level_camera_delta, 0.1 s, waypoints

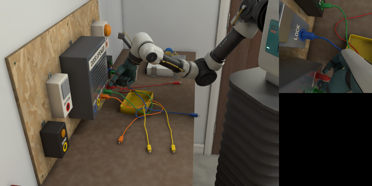R -126 575 1099, -69 57 -45, 13 70 70, 9, tips 16 30 124, 16 63 125, 7 45 63, -9 42 57, -22 42 51. Base. Camera 700, -1 49 87, 100 2 0

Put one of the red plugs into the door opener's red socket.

R510495505500501501505t499497499i499503500m500500505r499498506l500499504 B501500501
